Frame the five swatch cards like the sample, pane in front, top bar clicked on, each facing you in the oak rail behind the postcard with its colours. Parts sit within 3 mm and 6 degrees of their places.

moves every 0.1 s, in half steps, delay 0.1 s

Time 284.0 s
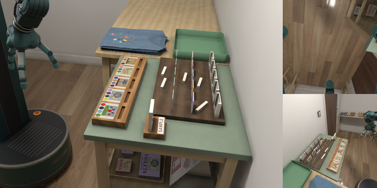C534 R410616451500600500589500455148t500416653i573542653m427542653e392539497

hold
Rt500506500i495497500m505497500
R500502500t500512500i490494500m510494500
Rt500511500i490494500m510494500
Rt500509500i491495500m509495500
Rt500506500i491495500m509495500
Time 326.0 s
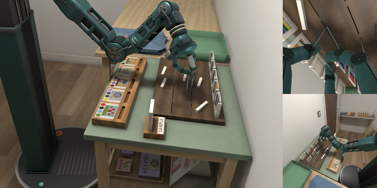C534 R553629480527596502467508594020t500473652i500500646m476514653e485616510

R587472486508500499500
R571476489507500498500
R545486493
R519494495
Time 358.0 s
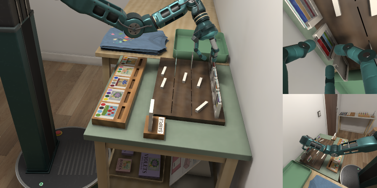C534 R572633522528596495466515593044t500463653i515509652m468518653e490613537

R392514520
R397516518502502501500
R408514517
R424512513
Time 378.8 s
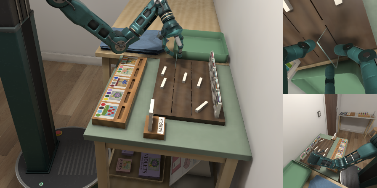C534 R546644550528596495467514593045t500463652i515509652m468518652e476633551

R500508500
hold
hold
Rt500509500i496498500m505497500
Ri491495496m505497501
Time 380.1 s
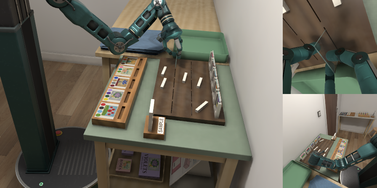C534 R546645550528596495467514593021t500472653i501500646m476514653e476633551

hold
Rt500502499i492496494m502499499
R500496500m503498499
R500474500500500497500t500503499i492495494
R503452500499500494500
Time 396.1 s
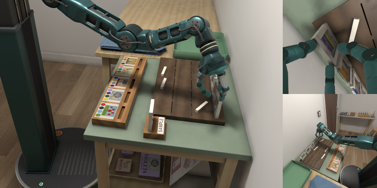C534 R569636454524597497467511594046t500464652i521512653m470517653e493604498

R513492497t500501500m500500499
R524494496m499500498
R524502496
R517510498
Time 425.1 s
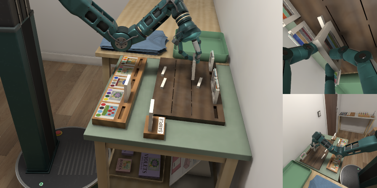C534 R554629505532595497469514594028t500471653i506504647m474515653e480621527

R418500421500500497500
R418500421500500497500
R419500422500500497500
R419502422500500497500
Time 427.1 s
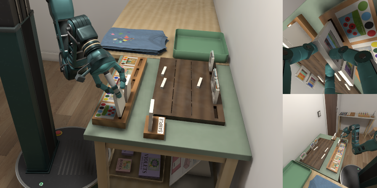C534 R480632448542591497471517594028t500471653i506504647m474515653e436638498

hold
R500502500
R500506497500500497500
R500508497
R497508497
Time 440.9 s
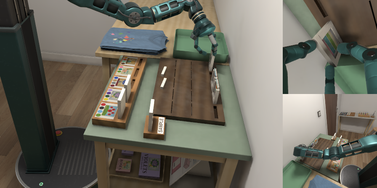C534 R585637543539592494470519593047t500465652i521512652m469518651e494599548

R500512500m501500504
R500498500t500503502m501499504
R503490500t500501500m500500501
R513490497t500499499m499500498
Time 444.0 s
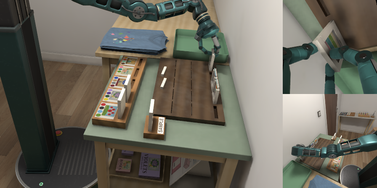C534 R588638543535594494468518593028t500471652i507504648m475515653e498592548

R500480500
R498490499t500499502m501500500
Rt500498503
Rt500498503m501499499
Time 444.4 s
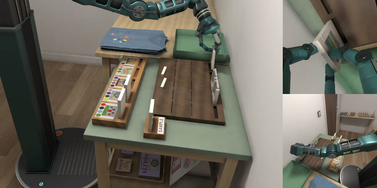C534 R588635542535593494468518593029t500470653i507504647m474515653e498591548

R500500500t500501501m503498499
Rt500504499m504498498
R500498500t500506496m505497498
R500494500e500494500
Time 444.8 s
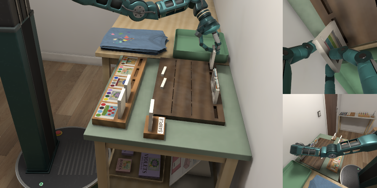C534 R588635542535593494469518593030t500469654i506504647m474515652e498591548

R500482500e500482500
R500466500e500468500
R498454499e500460500
R498448499e500456500
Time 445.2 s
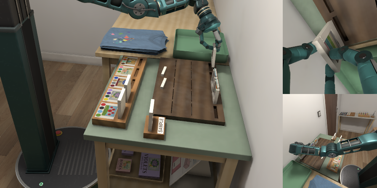C534 R588629542535593494469518593029t500470652i506504647m474515652e498585548

R500450500e500456500
R500458500e500458500
R500460500e500458500
R500462500e500460500
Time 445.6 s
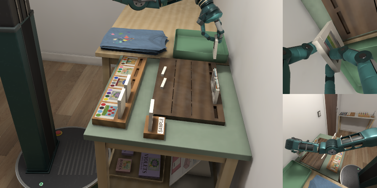C534 R588619542535593494469518593029t500470652i506504647m474515652e498576548

R500460500e500462500
R498462499e500464500
R500460500e500462500
R500464500e500462500
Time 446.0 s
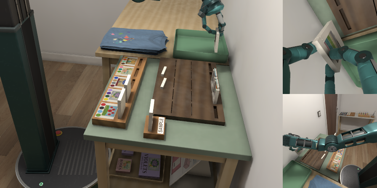C534 R588611542535593494469518593029t500470652i506504647m474515652e498568548

R500472500e498464499
Re498478499
hold
hold
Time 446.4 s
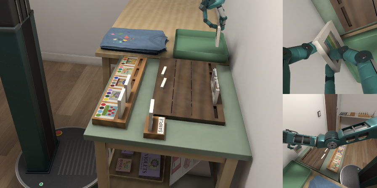C534 R588607542535593494468518593029t500470652i506504647m474515652e498563548

hold
hold
R474504494502500501500
R449512486500500503500
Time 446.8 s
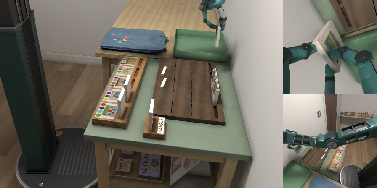C534 R588607542535593494469518593029t500470652i506504647m474515652e497566547

R430520481502500504500
R427518481502500504500
R426522480501500506500
R426522480501500506500
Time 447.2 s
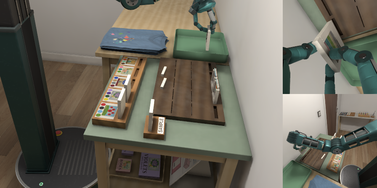C534 R573611539533594495468516593029t500470652i506504647m474515652e487584544

R426522480501500506500
R426520480501500506500
R426520480502500504500
R426520480502502504500
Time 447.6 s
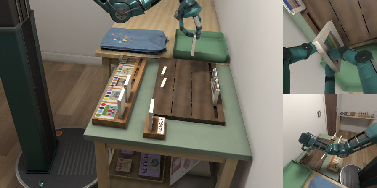C534 R557615534530595496467514594029t500470652i506504647m474515652e476596541

R426522480501502506500
R427522481502500507500
R426522480502500507500
R427520478501500506500
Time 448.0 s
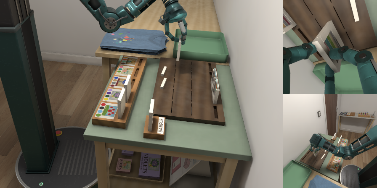C534 R541620530527596497468512594029t500470652i506504647m474515652e465604538

R426520480501500506500
R426520480501500506500
R427522481501500506500
R427522481501500506500
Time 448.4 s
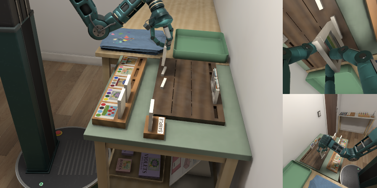C534 R525624526523597498467510594029t500470652i506504647m474515652e453611535

R426522480502500504500
R426520480502500504500
R430520481501500506500
R437518482501500506500
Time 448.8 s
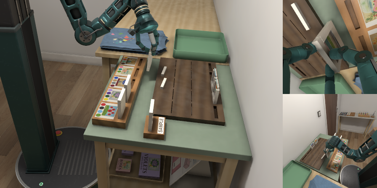C534 R510629522521598499467508594029t500470652i506504647m474515652e439615532

R459512490
R483506496
hold
R500500500
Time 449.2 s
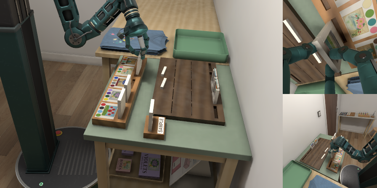C534 R502631520519598499467507594029t500470652i506504647m474515652e434616531

hold
hold
R498504499505500509500
R500508497512500517500
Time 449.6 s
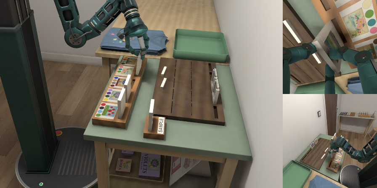C534 R502631520518598499466507594029t500470652i506504647m474515652e435616531

R503508497510500513500
R503508497
R501506498
R500504497
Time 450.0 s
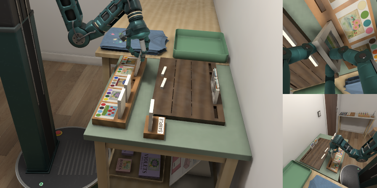C534 R502633519510599505466499594029t500470652i506504647m474515652e438616531

R500504497
R501506498
R499506502496500499500
R496506505493500496500
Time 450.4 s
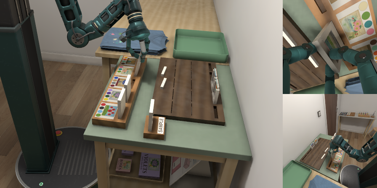C534 R502634519510599504466499594029t500470652i506504647m474515652e437616531

hold
hold
hold
hold
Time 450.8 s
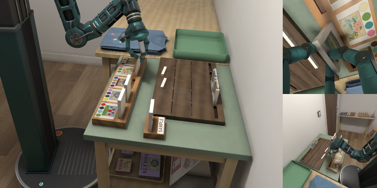C534 R502635520512599502466503594029t500470652i506504647m474515652e435616531

R493502502497500495500
R485504506492500488500
R480506509489500485500
R481506507492500485500
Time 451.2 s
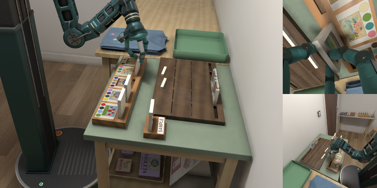C534 R500635520517598498467508594029t500470652i506504647m474515652e428617531

R487504503495500491500
hold
hold
Rt500497500i500500498m496502500
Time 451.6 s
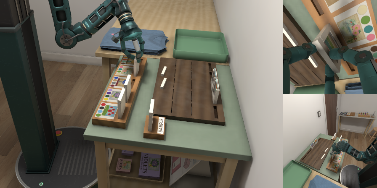C534 R498636521523597495467513594029t500470652i506504647m474515652e424617531

Rt500496500i510506499m493504500
Rt500495500i510506499m491505500
Ri510506498
Rt500499500i510506503m500500501
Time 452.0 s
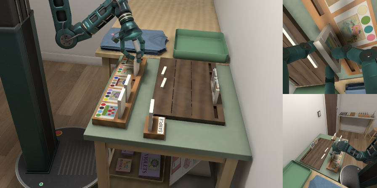C534 R498636521523597495467513594043t500465652i514508646m467519652e424617531

Ri506503505m503498500
Ri501501505m504498500
Ri499500504
hold
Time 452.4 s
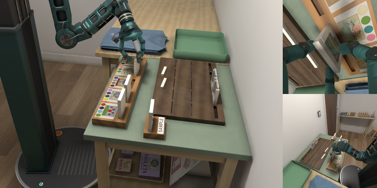C534 R498636521523597495467513594048t500465652i521512651m469518652e424617531

hold
hold
R504480501t500502500i501501500m502499500
R513460500502502501500t500508500m507496500
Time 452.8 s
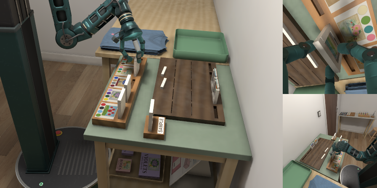C534 R498635521523597495467513594046t500465652i521512652m469518652e425617531

R540454505502504507500t500503499i497498498m504498499
R569468511504506514500t500514495i482489490m519489492
R587502515506508518500t500503500i501501500m502499500
R591538516506510521500t500501502m500500502
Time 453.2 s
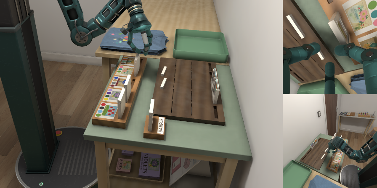C534 R511629523515599497470508595022t500477650i512507647m482510648e445614534

R587558515505510519500t500498502i505503503m498501502
R583562512506510518500t500514494i484491491m518490491
R573558512506508515500t500501500i503502501m500500501
R559548510504508511500t500497502i507504503
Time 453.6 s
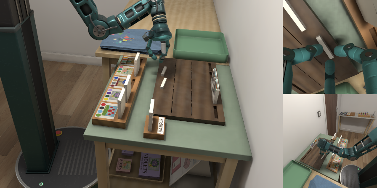C534 R528641526500600500476500597013t500482649i510506647m488507647e462606535

R536532507
R516514503502502501500
hold
R500500500
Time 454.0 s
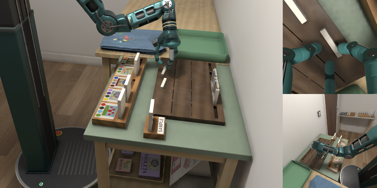C534 R533645527497600501479498598033t500475652i521512652m478512652e467603536

hold
hold
hold
R500520500498498499500
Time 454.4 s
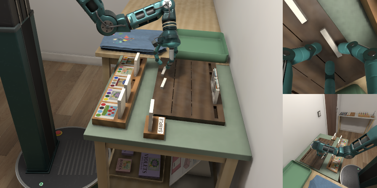C534 R533645527497600501479498598034t500475653i522512652m478513652e467604536

R500538500
R497544500
R500536500
R500522500
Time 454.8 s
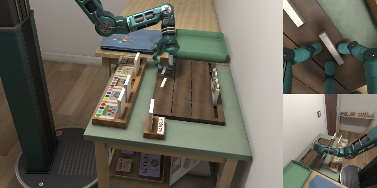C534 R532653527497600501478499598034t500475653i522512652m478513652e465605536

hold
hold
R500502500i487493499
Ri485491497
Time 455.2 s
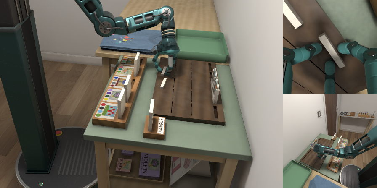C534 R533654527498600501478499598032t500475652i520511652m479512652e465605536

Ri484491495
Ri485491493
Ri483490490
Ri483490489
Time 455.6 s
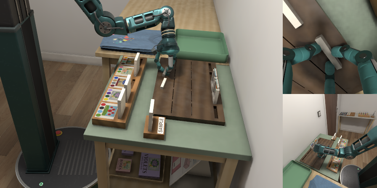C534 R533654527498600501478499598025t500474652i509505651m478513652e465605536

hold
hold
hold
R507480495499498494500
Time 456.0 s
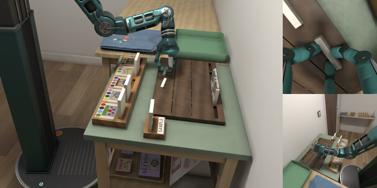C534 R532654527498600501478499598025t500474653i509505651m478513652e465605536

R516458487499496489500
R543452468498496480500
R567458451496496476500
R578464440498494475500
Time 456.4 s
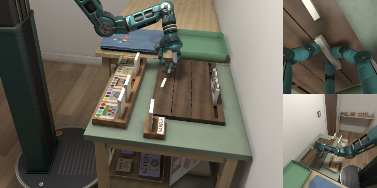C534 R541645521511599499475503597026t500473653i508505650m477513653e467604533

R581468440498494475500
R581468440497494472500
R581466440497494472500
R581466440496494473500
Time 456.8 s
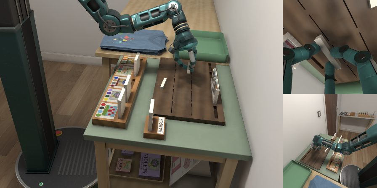C534 R559639508529596499472510596026t500473653i508505650m477513653e473600528

R581468443498494475500
R576480456498496480500
R567492470497498487500
R541498485
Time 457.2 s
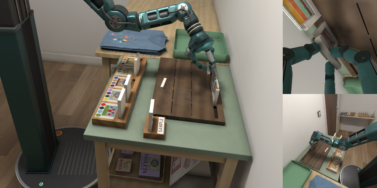C534 R575634498542591498471515594026t500473653i508505650m477513653e481592523

R519500495500500497500
hold
hold
hold
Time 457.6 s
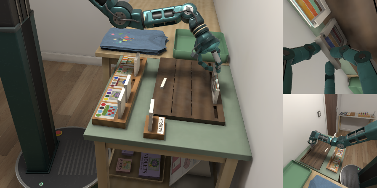C534 R578634497543590498471516594026t500473653i508505650m477513653e483590523

R500500500
hold
R503504500500500497500
R503508500499500494500
R503510500499502494500
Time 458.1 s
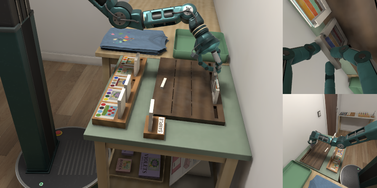C534 R578635497544590498471516594026t500473653i508505650m477513653e482591523

R506506499
R506504502502500501500
R507504504501498506500
R507504504501498511500
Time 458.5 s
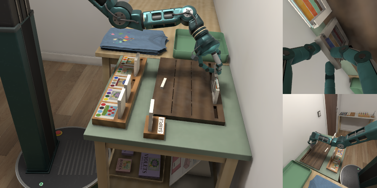C534 R579636497544590498471516594026t500473653i508505650m477513653e483589523

R506502505502500517500
R506500502501500521500
R504502501498498524500
R503502500496498520500
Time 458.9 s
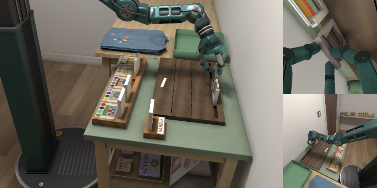C534 R580637498530595498469512594026t500473653i508505650m477513653e492579522

R500502500494500510500
R498502499495500503500
R498502499496500502500
hold
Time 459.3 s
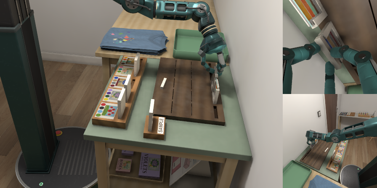C534 R580637498525597495468513594026t500473653i508505650m477513653e495574523

hold
Rt500490500i501501498m492505500
Rt500481499i510506499m486508500
Rt500480498i510506499m486508499
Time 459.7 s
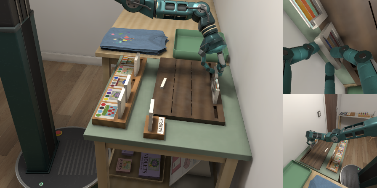C534 R580637497525597495468513594038t500464653i510506649m471517653e495574523

R500500500t500488498i510506498m492505499
Rt500504500i508505502m501499500
Rt500510501i504502503m506497500
Rt500510501i501501504
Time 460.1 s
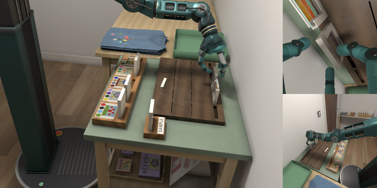C534 R580637497525597495468513594054t500459652i521512650m466520653e495574523

Rt500506500m504498500
Rt500503500
hold
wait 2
R504498501501500496500
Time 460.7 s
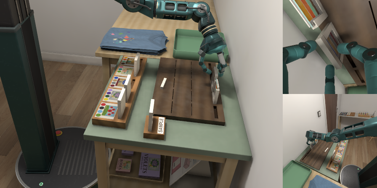C534 R580637497525597495468513594046t500465652i521512652m470518653e495574523

R504494501499498492500
R492488504
R478486505
R478490505
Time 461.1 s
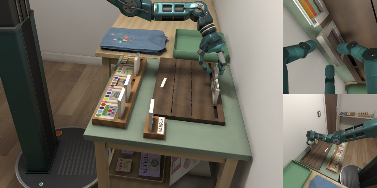C534 R579635498529596495468515593046t500465652i521512652m470518653e491581524

R483502504
R493518502
R498530499
R498536499
